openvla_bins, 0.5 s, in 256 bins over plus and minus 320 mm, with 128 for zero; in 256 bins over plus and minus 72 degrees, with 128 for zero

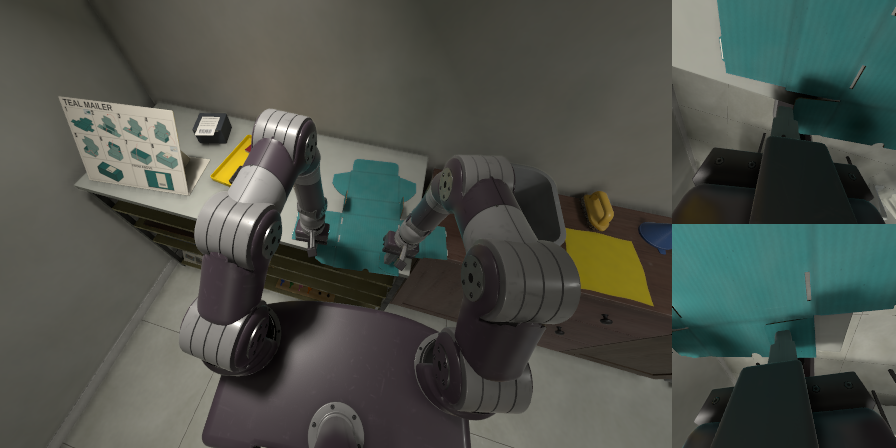R 168 113 866, -23 54 81, 96 26 10, 0. L -76 80 877, -6 58 81, 99 16 -3, 0. Base. Head 9 59. Camera 1671, 0 -52 -86

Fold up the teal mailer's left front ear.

128 128 128 128 128 128 0 132 132 134 128 126 129 0 128 128 128 128 128
